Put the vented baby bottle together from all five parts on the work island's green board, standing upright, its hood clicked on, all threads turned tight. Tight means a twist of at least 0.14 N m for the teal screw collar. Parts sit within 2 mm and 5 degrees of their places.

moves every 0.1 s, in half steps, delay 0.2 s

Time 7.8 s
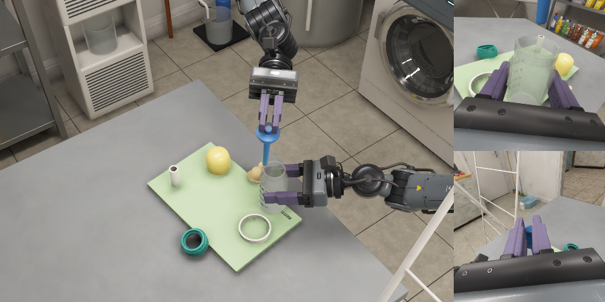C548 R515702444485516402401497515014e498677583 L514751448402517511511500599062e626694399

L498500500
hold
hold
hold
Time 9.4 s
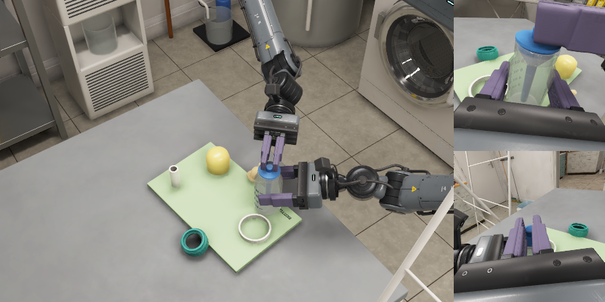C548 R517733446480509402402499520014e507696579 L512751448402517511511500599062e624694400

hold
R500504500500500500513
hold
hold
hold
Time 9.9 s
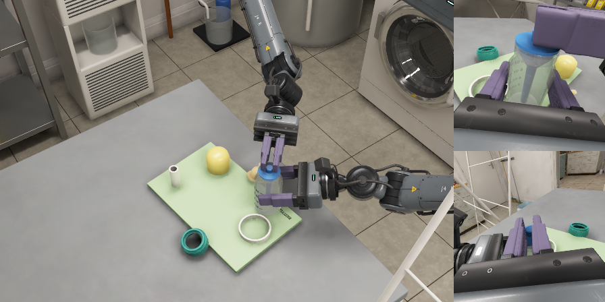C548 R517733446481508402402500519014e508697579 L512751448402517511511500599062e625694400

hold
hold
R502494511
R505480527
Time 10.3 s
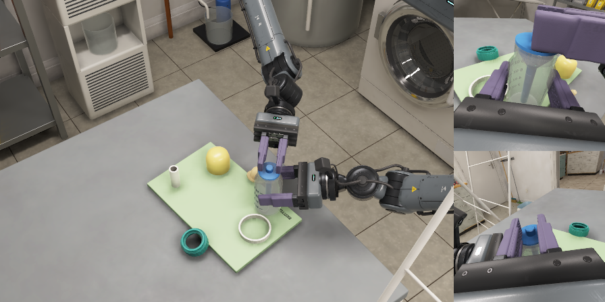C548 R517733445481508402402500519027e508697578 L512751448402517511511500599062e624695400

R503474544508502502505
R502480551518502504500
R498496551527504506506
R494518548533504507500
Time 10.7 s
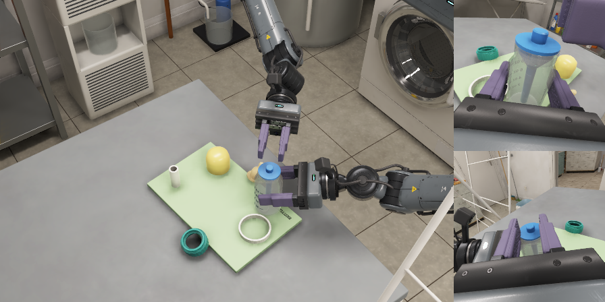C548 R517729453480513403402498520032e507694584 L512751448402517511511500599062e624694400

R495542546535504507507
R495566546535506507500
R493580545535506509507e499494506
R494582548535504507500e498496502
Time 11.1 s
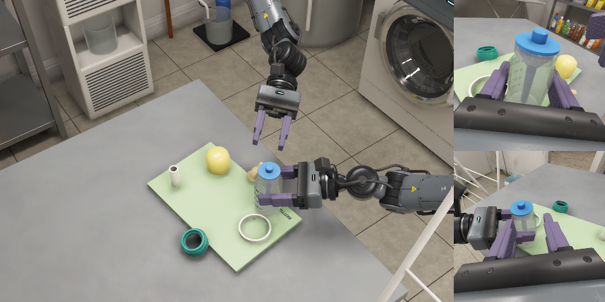C548 R516736464475535410403487522045e504686593 L512751448402517511511500599062e624694400

R493572544531504506504e498498500
R495558536525504505500
R498538522518502504500
R498516508
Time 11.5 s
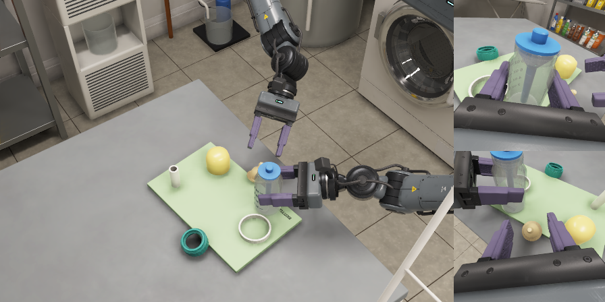C548 R515751473470553421405478521056e504686594 L512751448402517511511500599062e625695400

hold
hold
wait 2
R495516485
R489532471500502500497
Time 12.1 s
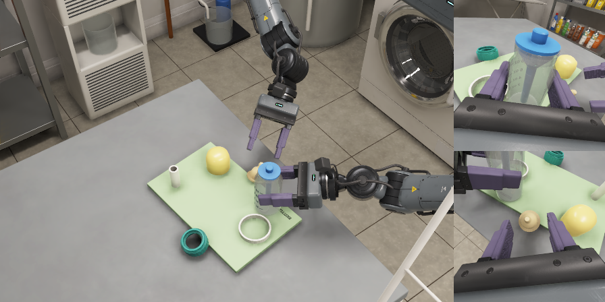C548 R515756475468559425405475520056e504686593 L512751448402517511511500599062e625695400

R488534469
R489530473500500498500
R492524480500500498497
R493518484
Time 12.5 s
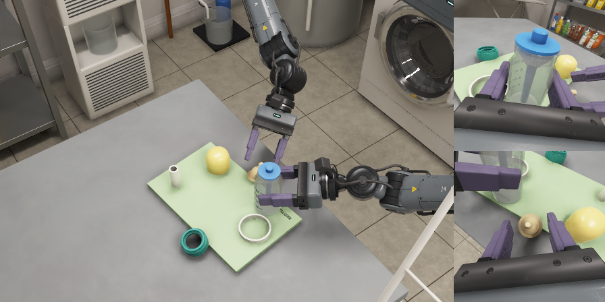C548 R513761470468558425406475521053e505689588 L512751448402517511511500599062e624695400

R498510491500500500497
hold
R500500502500500500497
hold
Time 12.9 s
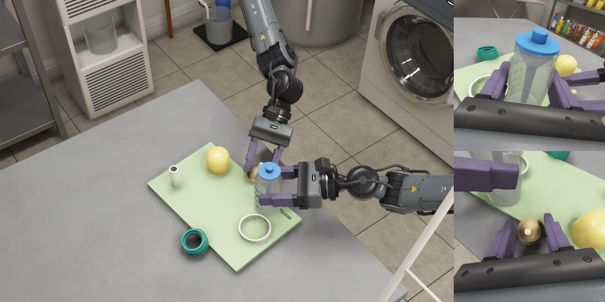C548 R511765467468559426405475521047e505691584 L512751448402517511511500599062e625695400

R500500500500500500497
hold
R500500500500500500497
hold
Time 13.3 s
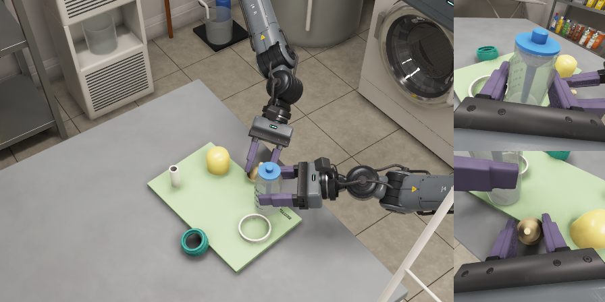C548 R511765467468559426405475521041e505691584 L512751448402517511511500599062e625695400

R500500500500500500497
hold
R500500500500500500497
hold
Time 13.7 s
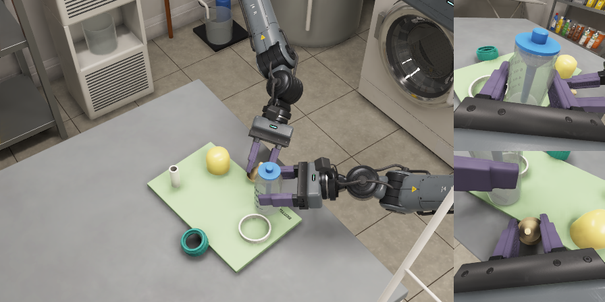C548 R511765467468559426405475521035e505691584 L512751448402517511511500599062e625695400

R500500500500500500497
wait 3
R500500500500500500497
hold
hold
R506476499
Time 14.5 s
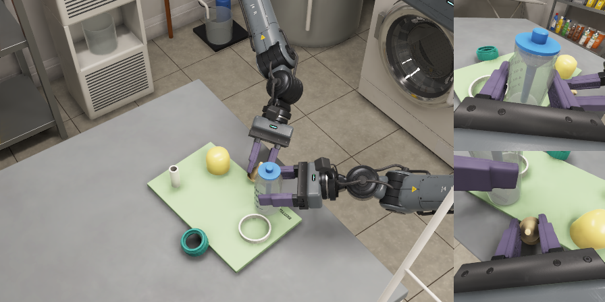C548 R511765467468559426405475521030e505691584 L512751448402517511511500599062e625695400

R516452501502500498500
R542444506505500495497
R573446511508500491496
R587446512508500491508
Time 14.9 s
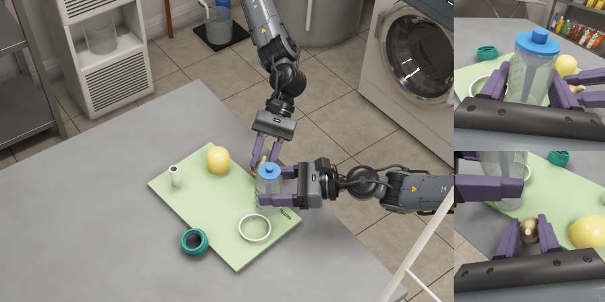C548 R514758467469560426405476521029e504689585 L512751448402517511511500599062e625695400

R585448511508500491500
R578452508508500489508
R570454506508502489500
R553458499508500491500e503516456
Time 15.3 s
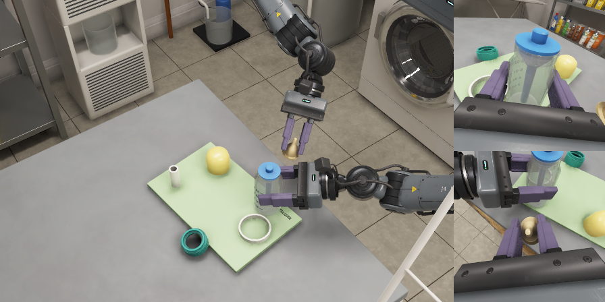C548 R533747470473566430404482519027e503688585 L512751448402517511511500599062e625695400

R525466489508500491500e501512443
R501470484508502491500e497502436
R495472483510502492500e490488429
R481474474510502490500e485468434
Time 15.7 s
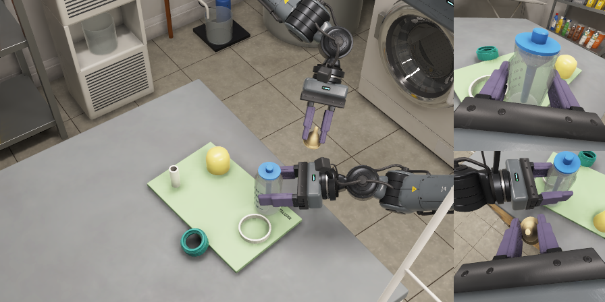C548 R542737469478571433403487519028e503691576 L512751448402517511511500599062e625695400

R450472457511502488500e480446449
R427472446513502488500e477448465
R422472443511500488500e488460471
R430476451508500489500e490466478
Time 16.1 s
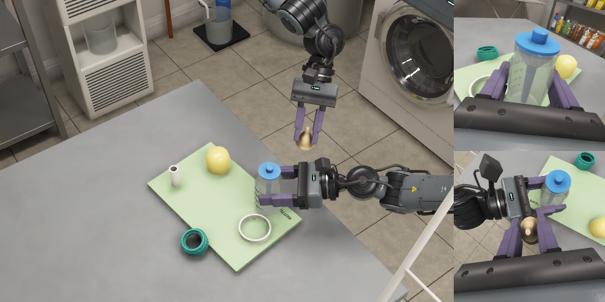C548 R534731461483577439402493519027e500684564 L512751448402517511511500599062e624695400

R446482463506500493500e496478479
R466490477503500495500e499488485
R486496491
hold
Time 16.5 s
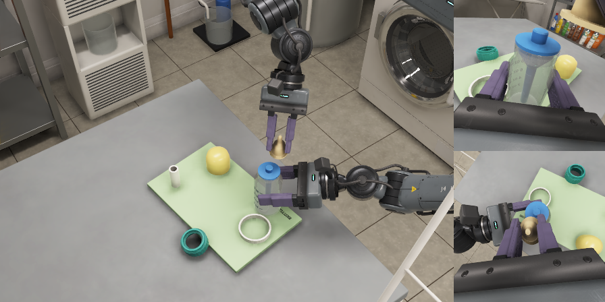C548 R521726452489582444402500519027e498676558 L512751448402517511511500599062e624695400

hold
hold
R493502484
R484504470
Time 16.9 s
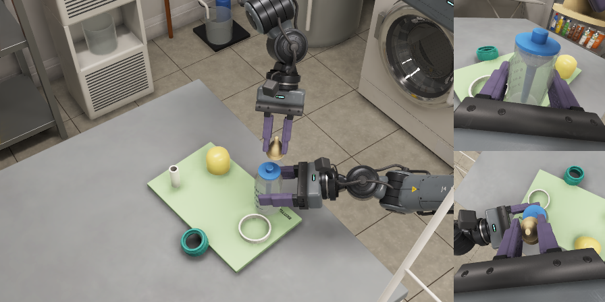C548 R520726451489582444402500519027e498676558 L512751448402517511511500599062e625695400

R484506468
R488510477
R494514489500502502500
R499518496
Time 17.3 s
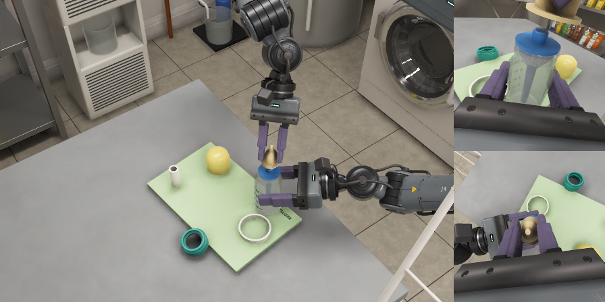C548 R517727446489582444402500519027e498676554 L512751448402517511511500599062e625695400

R500518500500500500500
R500518502
R500516502
R500520502
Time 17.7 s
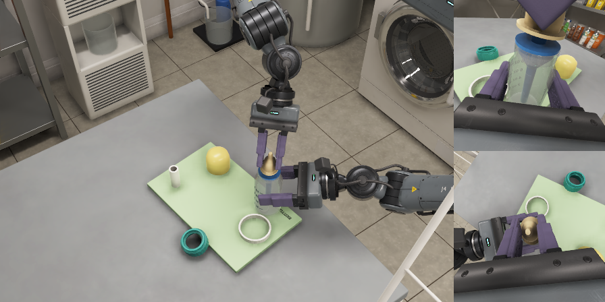C548 R516731445488582444402500520027e499678553 L512751448402517511511500599062e625695400

hold
hold
R502502498500500500508
R500498500500500500508
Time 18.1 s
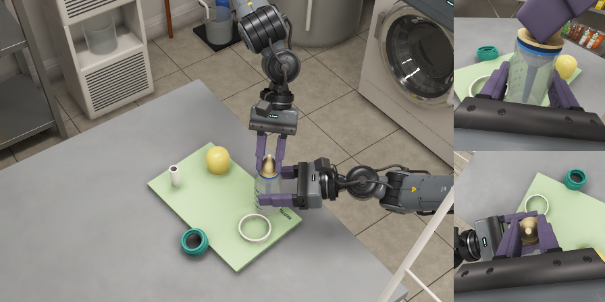C548 R516734445489582444402500520029e499679554 L512751448402517511511500599062e625695400

hold
R500500500500500500508
hold
R500500500500500500508
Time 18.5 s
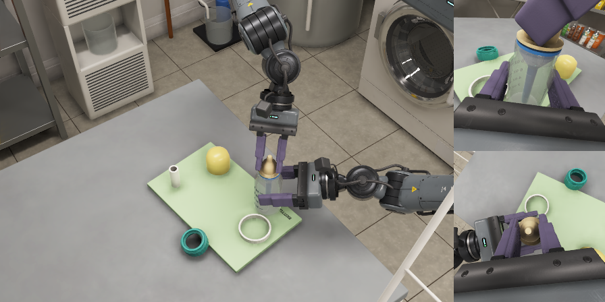C548 R516733445488582444402500520032e499679554 L512751448402517511511500599062e625695400

hold
hold
R500500500500500500511
hold
hold
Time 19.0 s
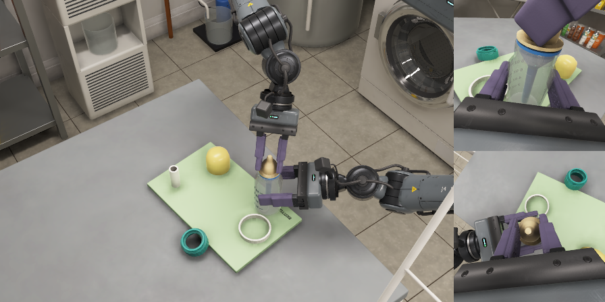C548 R516734445488582444402500520033e499679554 L512751448402517511511500599062e625695400

hold
R501488504
R502468511
R499450514
R497440514500502500500
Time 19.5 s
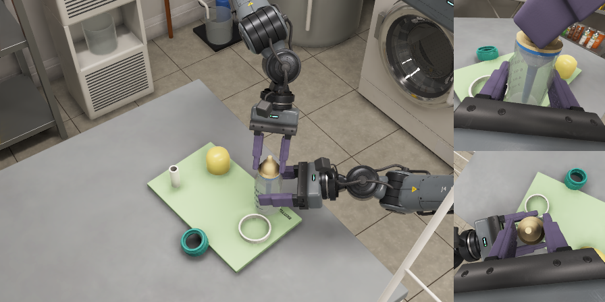C548 R516732445489582444402500520044e499679554 L512751448402517511511500599062e625695400

R487436503500504498505
R470430486503508496500e491442476
R456456475503514496510e493442472
R447506469501516496500e503480476
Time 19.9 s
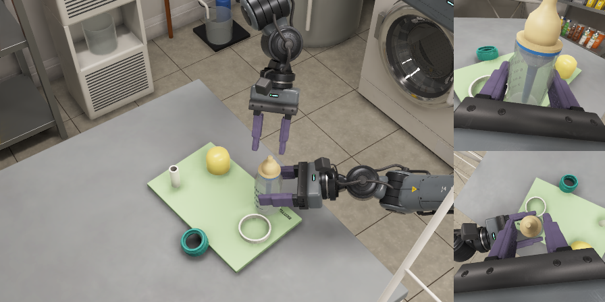C548 R515720447488582444402500521044e497672554 L512751448402517511511500599062e625695400

R443552468501518496505e508516481
R444570466501518496500
R444578466501516496505
R445580468500516498500
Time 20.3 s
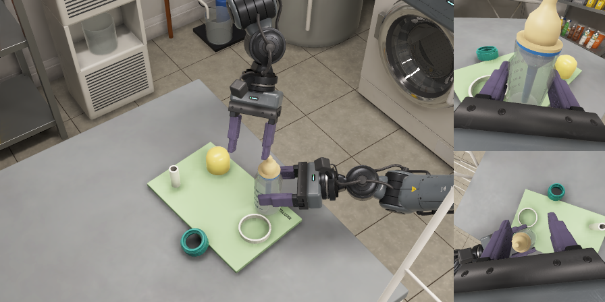C548 R505717442485583447405503531059e497667549 L512751448402517511511500599062e624695400

R445582468500516498505
R445580468500516498500
R445580468500518498505
R445580468501518496500
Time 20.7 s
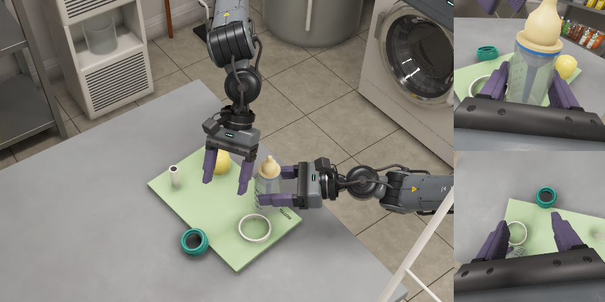C548 R493734435481584450410505543069e501673542 L512751448402517511511500599062e625695400

R452570474500514498500
R465552481498510500500
R480532488498506500500
R491514496
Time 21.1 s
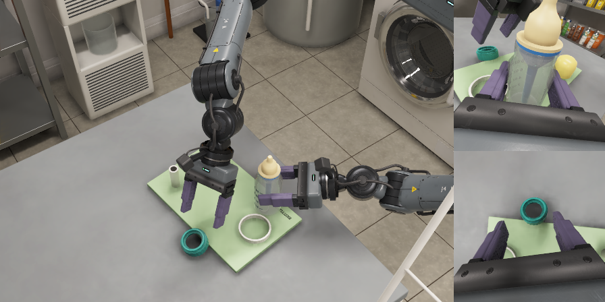C548 R479753427476586454417507555074e507678532 L512751448402517511511500599062e624695400

R498504500500500500503
hold
hold
hold
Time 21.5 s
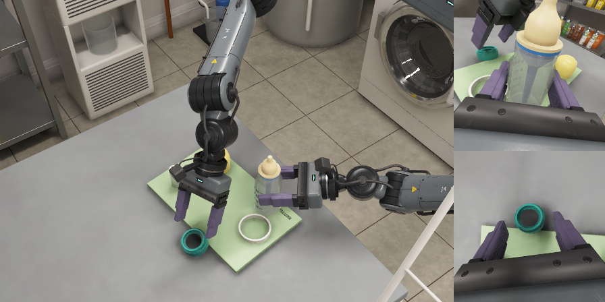C548 R477757426476585454419508557074e510680529 L512751448402517511511500599062e625695400

hold
hold
hold
R496516489
R492534480502500500496
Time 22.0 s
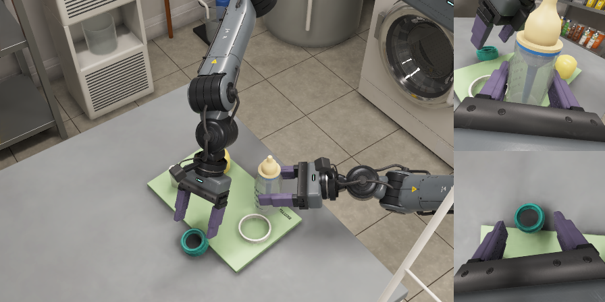C548 R477758426476585454419508557077e510680529 L512751448402517511511500599062e625695400

R492536478
R491530482500500500491
R493524486
R496518489
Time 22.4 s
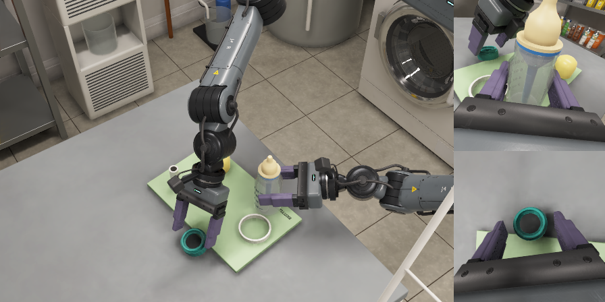C548 R475763422476586455418507557077e515681522 L512751448402517511511500599062e625695400

R497510495
R498504500
hold
R500500498500502500460
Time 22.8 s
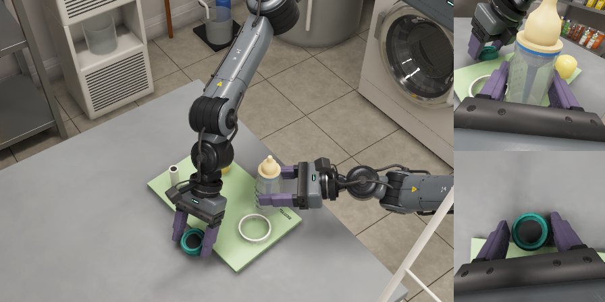C548 R474767420476586454418508557068e521681515 L512751448402517511511500599062e624695400

R500500500500502500460
R500500500500500500460
hold
hold
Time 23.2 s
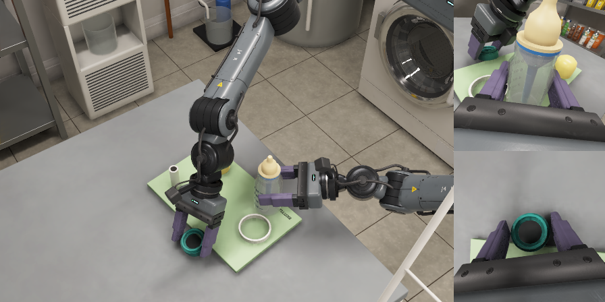C548 R474768420475586455419507558068e521681515 L512751448402517511511500599062e625695400

R500500500500500500490
R500498500500500500490
R500498500500500500490
R500500500
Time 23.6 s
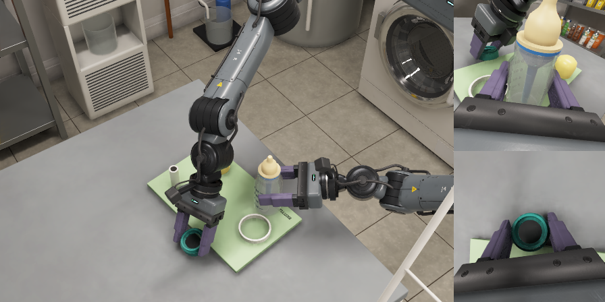C548 R474768420476586455419507558058e521681515 L512751448402517511511500599062e625695400

hold
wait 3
R502476500
R507452504500498502500
R518442514497496504500
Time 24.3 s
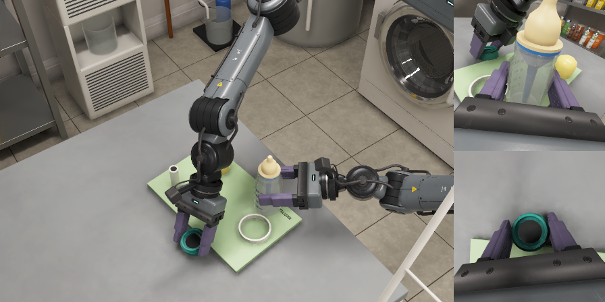C548 R474767420476586455419508558058e521681515 L512751448402517511511500599062e625695400

R534442521495496505500
R544438525494496507500
R549430528493494507500
R553424529493492507500
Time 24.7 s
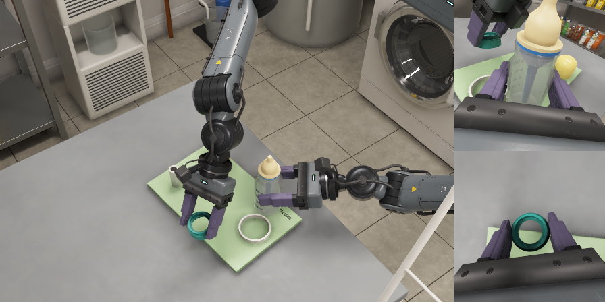C548 R480754423473583452417506556058e510679528 L512751448402517511511500599062e625695400

R555424532493492507500
R553424529493494507500
R553424531494494507500
R555428532494494509500
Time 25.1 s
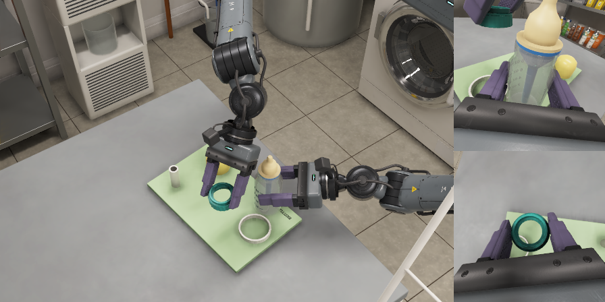C548 R492737430471578445414504551058e502676542 L512751448402517511511500599062e625695400

R557434532492494509500
R553452529493492507500
R544474523494494507500
R530492514
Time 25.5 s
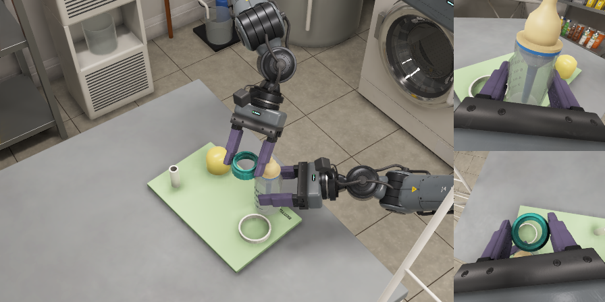C548 R504721437469573439412501547058e498673549 L512751448402517511511500599062e625695400

R513500505
R502500500500498500500
hold
hold
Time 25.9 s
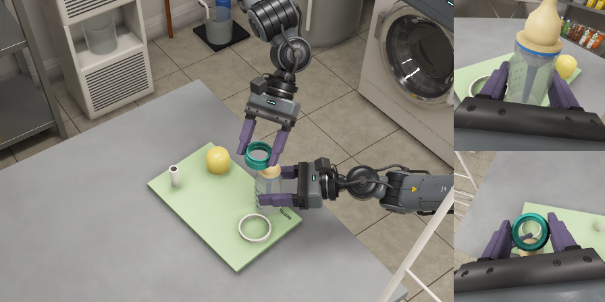C548 R509719440468571437411500545058e498673551 L512751448402517511511500599062e625695400

R518506512
R532514523
R528536522
R516552513
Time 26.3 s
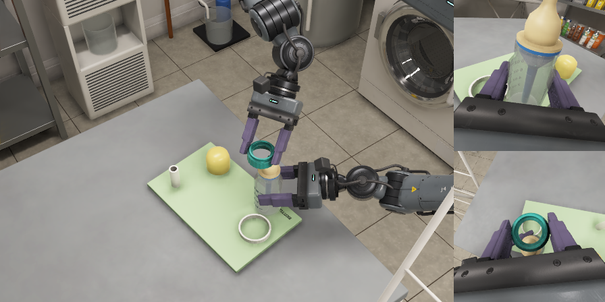C548 R512720442469571437410500544058e498673552 L512751448402517511511500599062e625695400

R509550506
R502540500
R500528500498500500500
R500522500
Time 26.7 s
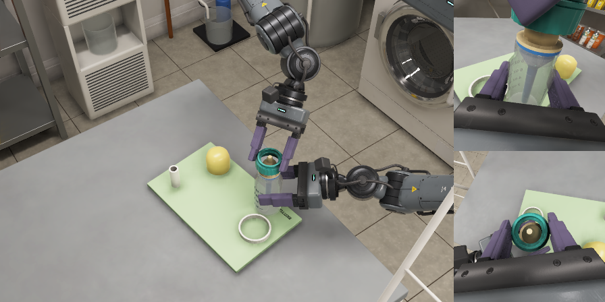C548 R515730444468571437411500545058e499678555 L512751448402517511511500599062e625695400

R500518500
R500516502
hold
R502510502
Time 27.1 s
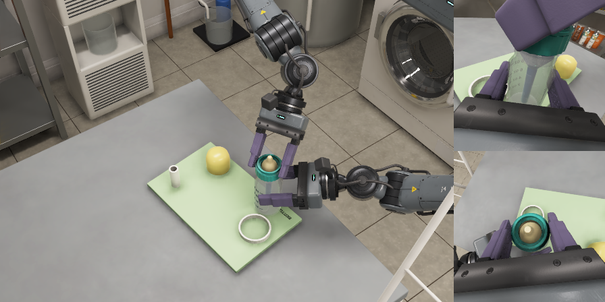C548 R515734444469571437411500545058e499680557 L512751448402517511511500599062e625695400

hold
hold
R500506500502500500510
hold
hold
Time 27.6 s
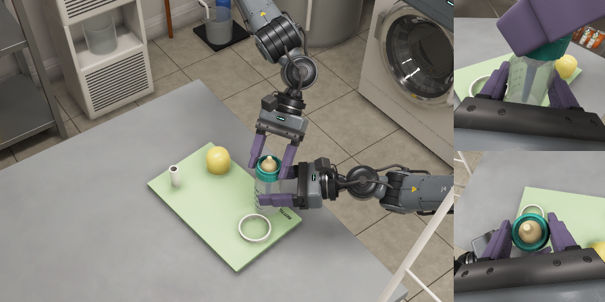C548 R515735444469570436411500545058e500681557 L512751448402517510511501599062e625695400

hold
hold
hold
R502496500507500497500
